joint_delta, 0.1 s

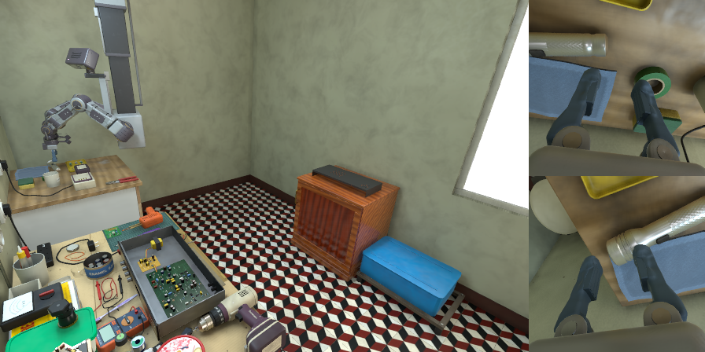R joints 123 12 51 84 59 -31 -27, 453 -125 184, 7 1 -100, -14 99 0, 32. L joints 137 -17 24 86 10 -45 29, 434 33 185, 6 1 -100, -14 99 0, 32. Torso joints 386. Base. Camera 68 2004 758, -46 -81 -38, -88 48 4

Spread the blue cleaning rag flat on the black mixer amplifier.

R491484488463487498470500 L470479527441550488508500 B500500500
